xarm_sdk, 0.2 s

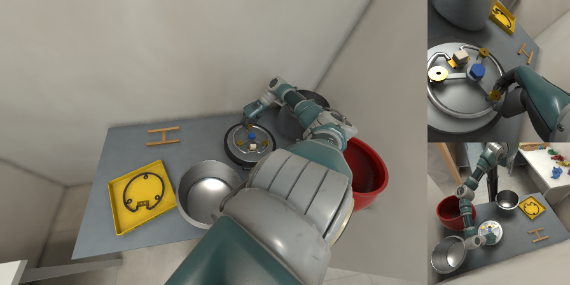R 316 -580 103, 0 0 -100, 47 88 0, 18, tips 13 31 123, 24 65 125, 6 63 124, -10 40 63, -21 39 57. Base. Head -48 56. Camera 99 -60 733, 37 -41 -83, -74 -67 0
arm.set_servo_cartesian([316.1, -579.8, 102.6, -179.9, 0.2, 151.7])
arm.set_gripper_position(158)
arm.move_thumb(12.8, 30.9, 123.5)
arm.move_index(23.6, 64.7, 125.3)
arm.move_middle(6.0, 62.7, 123.9)
arm.move_ring(-9.9, 40.3, 62.9)
arm.move_little(-21.0, 39.2, 56.8)
base.move(0.0, 0.0, 0.0)
head.move(-48.0, 55.9)

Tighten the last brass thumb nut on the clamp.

arm.set_servo_cartesian([315.1, -578.7, 101.6, -179.8, 0.1, 123.0])
arm.set_gripper_position(27)
arm.move_thumb(17.2, 49.1, 117.7)
arm.move_index(21.9, 52.3, 121.7)
arm.move_middle(5.9, 55.2, 121.3)
arm.move_ring(-9.9, 40.3, 60.7)
arm.move_little(-20.6, 39.7, 54.9)
